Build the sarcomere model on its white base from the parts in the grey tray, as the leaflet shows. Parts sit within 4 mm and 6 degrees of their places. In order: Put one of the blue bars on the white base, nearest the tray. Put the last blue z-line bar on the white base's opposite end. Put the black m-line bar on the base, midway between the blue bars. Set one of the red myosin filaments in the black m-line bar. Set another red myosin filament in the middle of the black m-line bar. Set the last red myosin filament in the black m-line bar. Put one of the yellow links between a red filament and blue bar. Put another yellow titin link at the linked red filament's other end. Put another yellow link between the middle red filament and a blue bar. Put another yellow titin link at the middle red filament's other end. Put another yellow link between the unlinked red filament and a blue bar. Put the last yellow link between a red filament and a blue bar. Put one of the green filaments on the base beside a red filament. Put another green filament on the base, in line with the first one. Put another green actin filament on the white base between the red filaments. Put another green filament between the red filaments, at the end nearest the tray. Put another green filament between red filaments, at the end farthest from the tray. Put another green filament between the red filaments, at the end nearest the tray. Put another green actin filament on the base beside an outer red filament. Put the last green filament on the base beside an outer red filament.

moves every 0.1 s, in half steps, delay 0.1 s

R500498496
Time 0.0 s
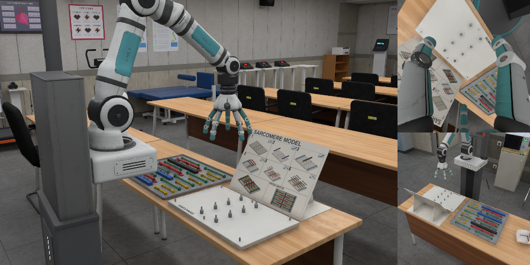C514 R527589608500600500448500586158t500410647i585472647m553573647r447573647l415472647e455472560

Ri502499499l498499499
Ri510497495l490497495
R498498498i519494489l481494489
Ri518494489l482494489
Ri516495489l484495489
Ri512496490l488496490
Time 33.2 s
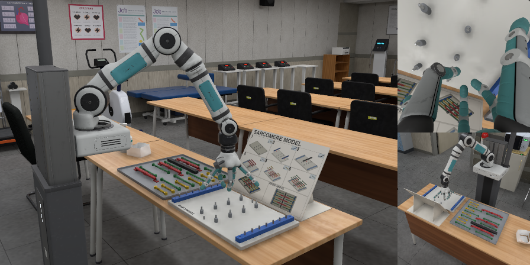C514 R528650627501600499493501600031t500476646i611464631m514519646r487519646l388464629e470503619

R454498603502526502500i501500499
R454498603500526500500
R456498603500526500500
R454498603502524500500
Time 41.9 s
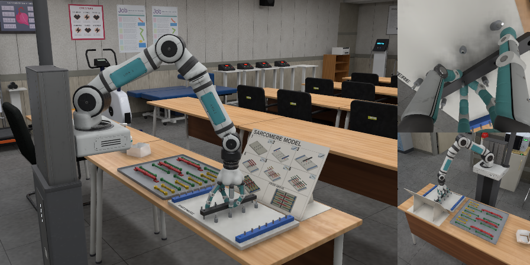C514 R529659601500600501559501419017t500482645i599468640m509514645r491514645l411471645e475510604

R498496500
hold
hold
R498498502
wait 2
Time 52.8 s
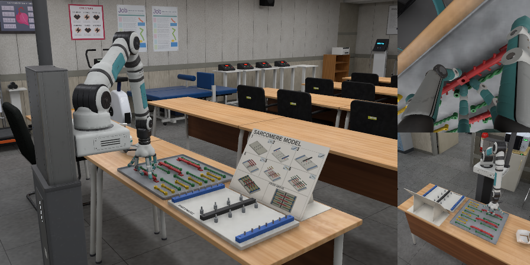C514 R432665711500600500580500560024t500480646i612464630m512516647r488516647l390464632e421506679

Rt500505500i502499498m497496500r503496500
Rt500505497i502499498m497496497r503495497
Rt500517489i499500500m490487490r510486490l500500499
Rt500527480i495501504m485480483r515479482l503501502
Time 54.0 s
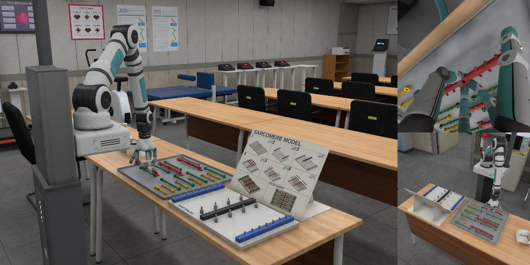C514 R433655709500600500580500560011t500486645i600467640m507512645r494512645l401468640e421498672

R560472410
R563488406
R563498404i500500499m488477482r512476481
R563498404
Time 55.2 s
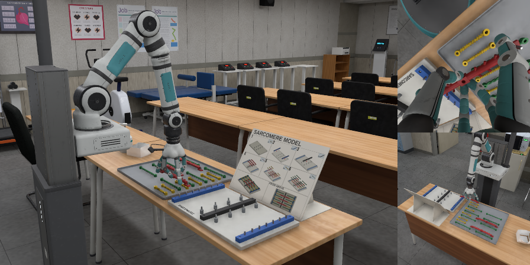C514 R473648652500600501580500560011t500486645i590471645m507511645r493511645l405469643e448488637

R565500403
R565500403
R565498403m490476482r510474480
R565498403
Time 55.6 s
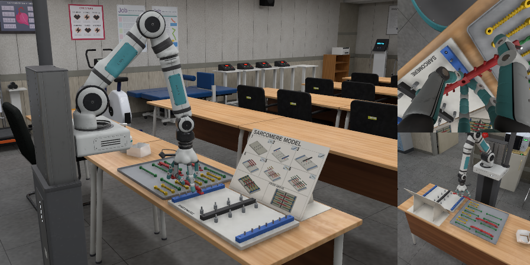C514 R487648632500600501580500560011t500486645i589471645m507511645r493511645l405469643e456489623

R565500403
R565500403498502500500
R565500403
R563504406
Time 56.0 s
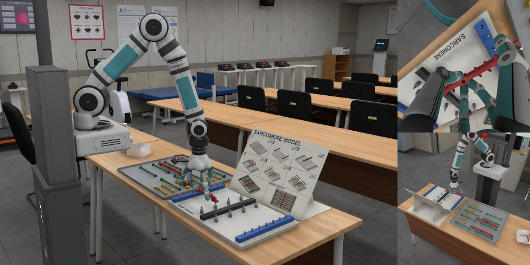C514 R501648612500600501580500559011t500486645i589471645m507511645r493511645l405469643e461492610

R554510416
R544516434m491476483r509474481
R528524457
R514526479
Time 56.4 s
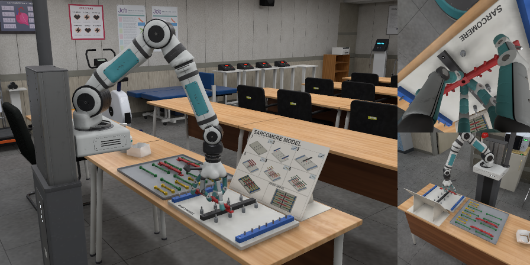C514 R513651594499600500581500559011t500486645i589471645m507511645r493511645l405469643e466498600

R503516494
R500504498
hold
hold
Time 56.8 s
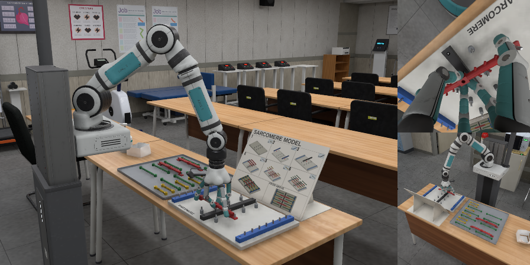C514 R515655591500600500581500559011t500486645i589471645m507511645r493511645l405469643e469502598

hold
Rm492476483r508474481
R496498502
hold
R498498502
hold
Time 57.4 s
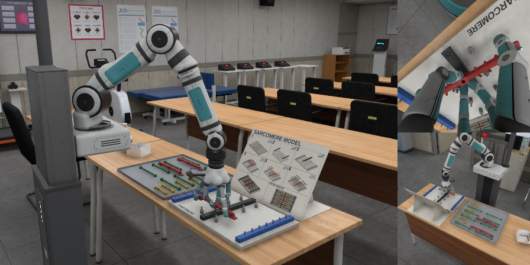C514 R515655591500600500581500559011t500486645i589471645m507511645r493511645l405469643e468502599

hold
Rm493476483
Ri514496491l493497495
Ri516495490
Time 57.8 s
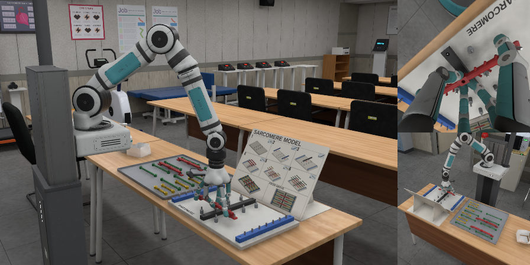C514 R515655592500600500581500559011t500486645i589471645m508511645r493511645l405469643e469502599

Ri517495489l493497495
Ri513496490l493498495
Rl493498495
Rl493498494
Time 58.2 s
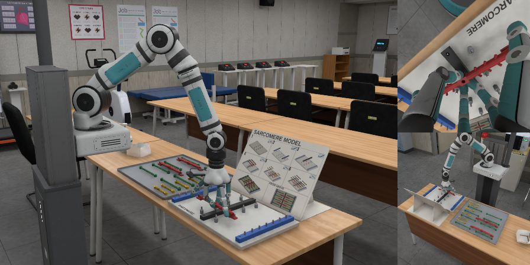C514 R515655592500600500581500559011t500486645i608465632m508511645r493511645l399467639e469502599

Rl493498494
Rl493498494
hold
hold
R498502500
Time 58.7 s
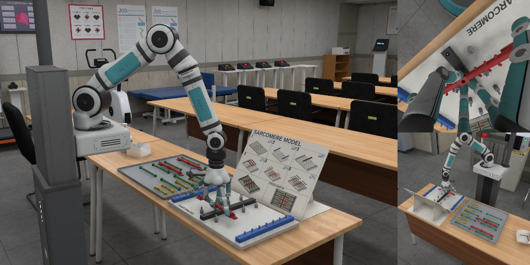C514 R515655592500600500581500559011t500486645i611464630m508511645r493511645l392465633e469502599

R498504500498498502500
R498510498
R498514498
R498516500
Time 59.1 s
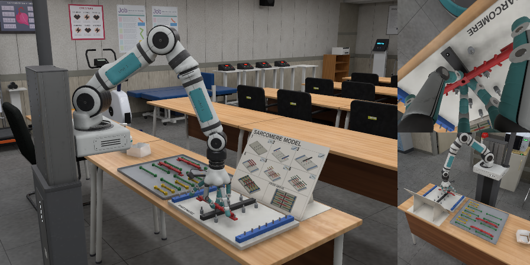C514 R515656592499600499580502560011t500486645i611464630m508511645r493511645l389464631e470503599

R498516500
R498512500
hold
Rl494498494
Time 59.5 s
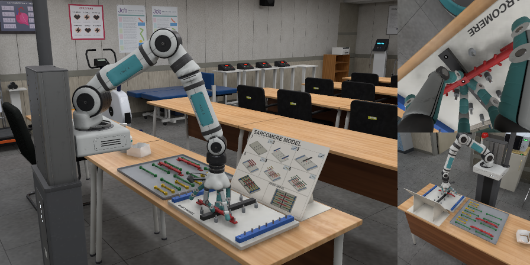C514 R515659592499600499580502560011t500486645i611464630m508511645r493511645l389464631e471505599

hold
Rt500523484m494482488r509482487l496499496
Rt500508495m498493496r502493496l502501502
Rt500499500m501500500r499500500l505502505
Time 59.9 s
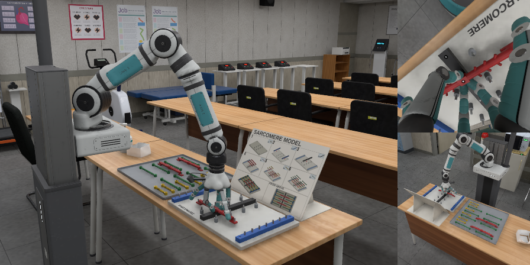C514 R515659592499600499580502560011t500486645i611464630m508511645r493511645l385463627e471505599

Rr499500500l504501504
Rm500501500r499500500
Rt500499500m500501500r499500500
Rt500498500m502502500r498502500
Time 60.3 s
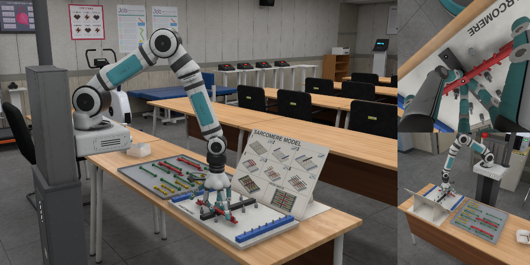C514 R515659592499600499580502560014t500483645i611464630m509512645r493512645l389464631e471505599

Rt500497500m502502500
Rr497502500
Rm502502500r497502500
hold
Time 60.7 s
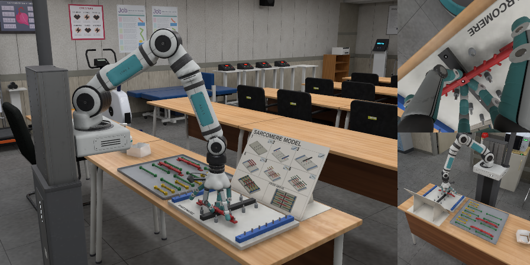C514 R515660592499600499580502560017t500482644i611464630m509513644r492513644l389464631e471506599

Rt500498501m502502501r498502501
Rt500497501
Rm502501501
hold
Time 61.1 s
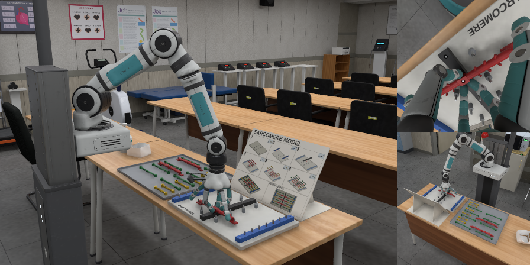C514 R515660592499600499580502560019t500482644i611464630m510514644r490514644l389464631e471506599

Rt500495502m503503502r497504502
Rt500493502i501500500m504505502r496506502l499500499
Rt500492502i500500501m505507503r495507503
Rt500493502i500500501m505507503r495507503l498499498
Rt500494502i501500500m505506503r495506503
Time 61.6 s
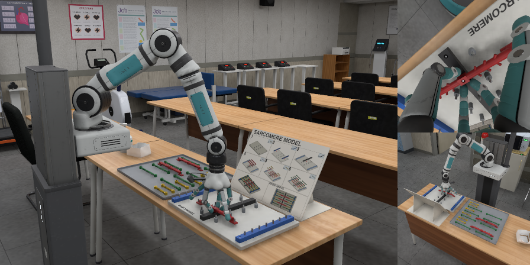C514 R515659592499600499580502560028t500476646i612464630m513517645r488517645l390464632e471505599

Rt500498501m502503502r498503502
Rt500506498i498500501m497497499r502496499l500501500
R498500500t500515493i496501504m493491495r507490495l504501503
R498486500t500521489i494502505m489486491r510486491l507502506
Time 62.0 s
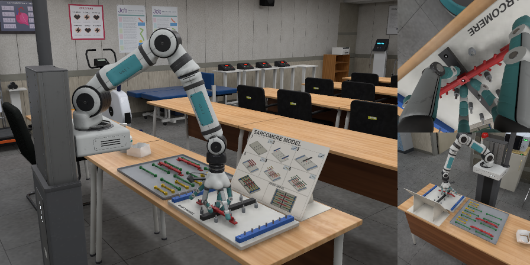C514 R515659592499600499580501560028t500477645i611464631m513517645r487517645l388464630e471505599

R496468504t500514492i494502505m492489493r508489493l506502505
R487456527t500491505i503499497m506507504r495507504l496499497
R475456557t500488506m508509505r493509505
R475472559t500488506m508510505r492510505
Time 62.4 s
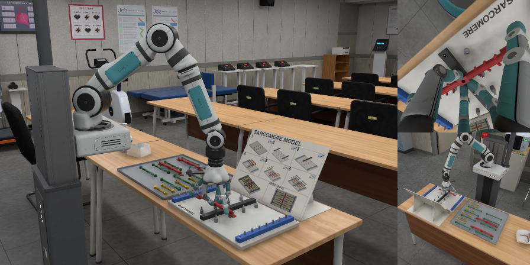C514 R514653595499600499580502560019t500482644i608465633m510514644r490514644l391465633e468501600

R487490531t500495502i503499497m503504502r496504502
Rt500501500m500499500r499500500
Rt500503499r501498499
R496498504
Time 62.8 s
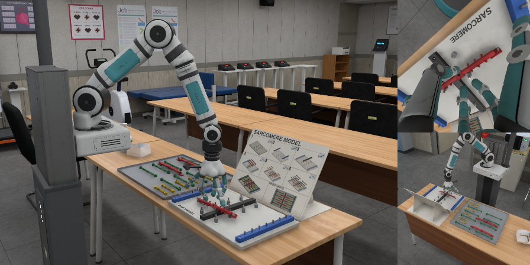C514 R511651601499600499580502560034t500474647i612464629m515520647r485520647l388464630e465497605

R490496521
R485496534m499500500
R486496538
R480496548500502500500
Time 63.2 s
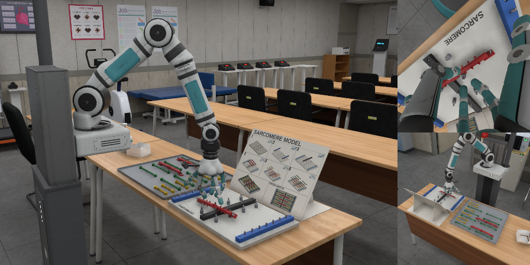C514 R509650606499600499580502560032t500476647i613463629m514519647r486519646l388464630e465497607

R471496573
R463498596
R460500606
R458498606
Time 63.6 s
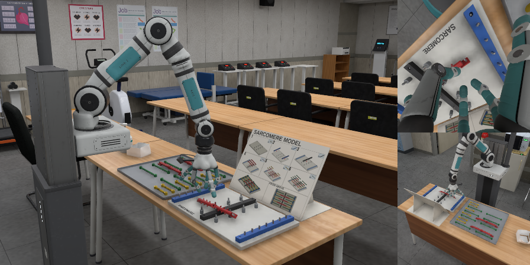C514 R503650623499600499581502559032t500476647i613463629m514519647r486519646l388464630e463495616

R460498604502500498500
R460498604
R460498604
R460498604
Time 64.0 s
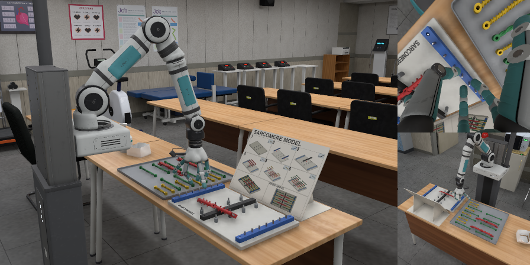C514 R494650646500600499581501559032t500476647i613463629m514519647r486519646l388464630e458493630

R460500604
R460500604
R462498604
R462498604
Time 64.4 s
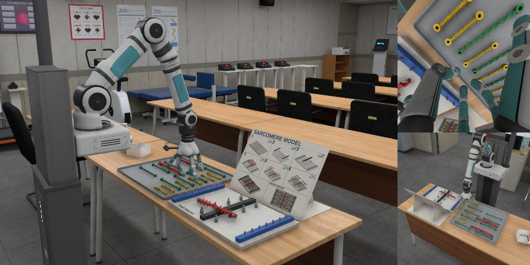C514 R485650668500600498581501559031t500476647i613463629m514519647r486519646l388464630e452494644

R462498604
R460498604
R460498604
R462498604504500500500
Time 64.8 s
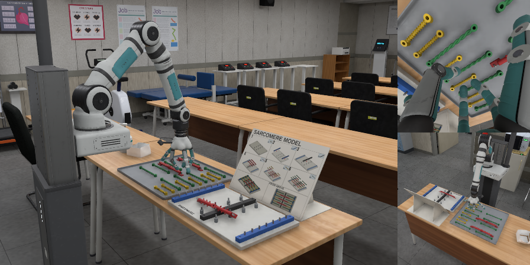C514 R477650691500600498581501559031t500476647i613463629m514519647r486519646l388464630e445497656

R462498602
R462500602
R462500602
R463506598
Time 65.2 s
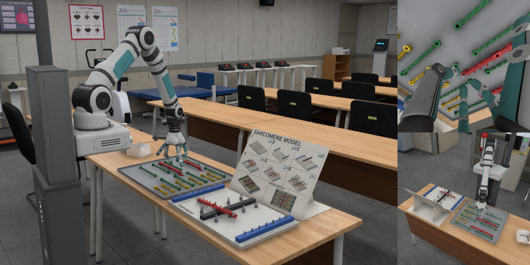C514 R468650714500600500581500559031t500476647i613463629m514519647r486519646l388464630e439501666

R466518588
R472530569
R484536542
R492532521
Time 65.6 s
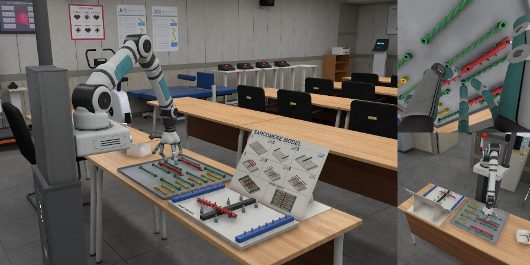C514 R461655731500600499581500559031t500476647i613463629m514519647r486519646l388464630e434509676

R497516506
hold
hold
hold
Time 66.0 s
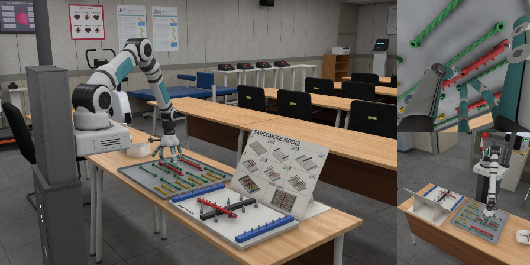C514 R461659733500600500581500559031t500476647i613463629m514519647r486519646l388464630e434513679

hold
hold
R502498496
hold
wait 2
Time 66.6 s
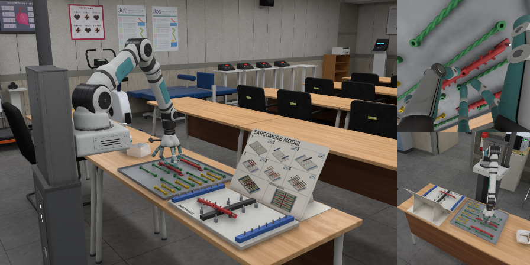C514 R461659733500600500581500559031t500476647i613463629m514519647r486519646l388464630e434513679

R498514498
R498528498
R498530498
R498520500
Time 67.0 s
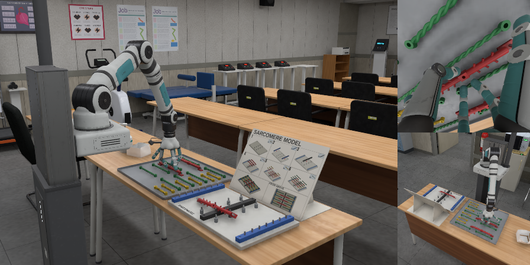C514 R461663733500600500581500559031t500476647i613463629m514519647r486519646l388464630e435516680

R498510498
R500502498
hold
hold
Rt500502500m499498500r501499500
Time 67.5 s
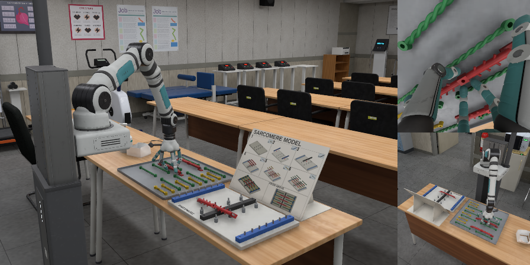C514 R461665733500600500581500559031t500476647i613463629m514519647r486519646l388464630e435518681

Rt500506500m497495500r503496500
Rt500509500r505494500
Rt500505500m497495500
Rt500506500m496495500r503496500
Rr503496500
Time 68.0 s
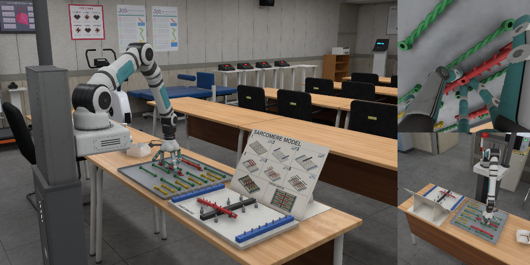C514 R461665733500600500581500559019t500483647i613463629m511515647r489515647l388464630e435518681

Rt500512493i498501502m494492494r506492494l501500500
Rt500522485i496501504m489484487r511484488l503501503
Rt500522484i494502505r511484487l506502505
Rt500519488i494502505m491485490r508486491l506502505
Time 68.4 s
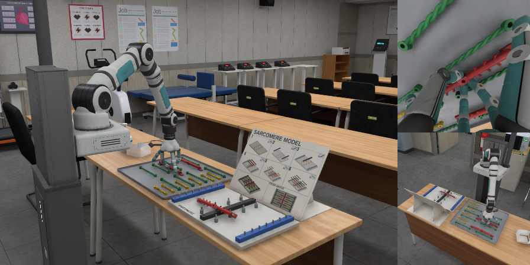C514 R461665733500600500581500559013t500486646i611464630m508513646r492513646l391465633e435518681

Rt500521486i494502505m491483489r509484489l506502505
Rt500523485i494502505m490482488r510482488l506502505
R500494498i494502504m490482487
R500484498i494502504
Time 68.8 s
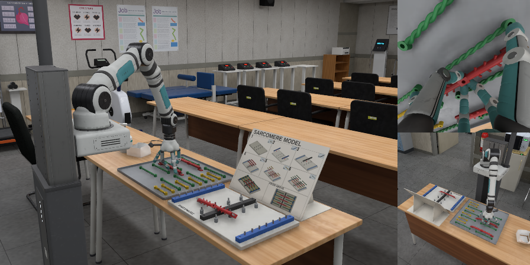C514 R461665733500600500581500559012t500487646i605466636m507513646r492513645l397467638e435518681

R500470496i494502504m491482488r509483489
R503450492t500522485i493502504m492482488
R508436479
R522434456t500521486i493502504m492483489r508483489
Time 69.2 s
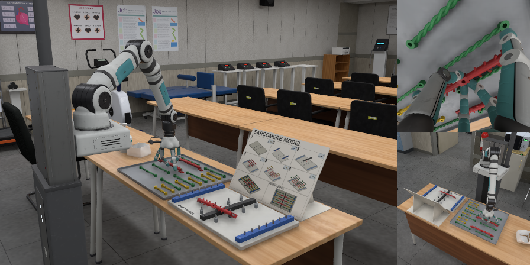C514 R461660732500600500581500559012t500486646i597468641m508512646r493512646l400468640e434514679

R533446429i494502503r507483489
R544468409
R547486403m493483489
R547496403
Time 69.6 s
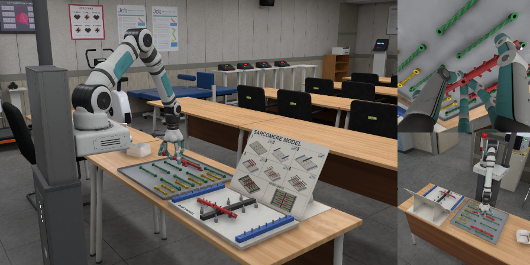C514 R468649719500600501581500559012t500486646i590471645m508512646r492512646l400468640e437502669

R547498401
R547498401
R547496401
R547498401m494483490r506483490
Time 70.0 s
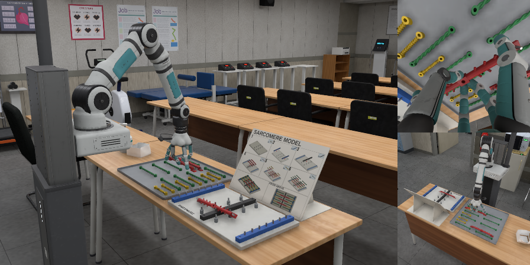C514 R478648699500600501581500559012t500486646i589471645m508512646r492512646l400468640e444498659

R547498401
R549498401
R547498401
R547498401
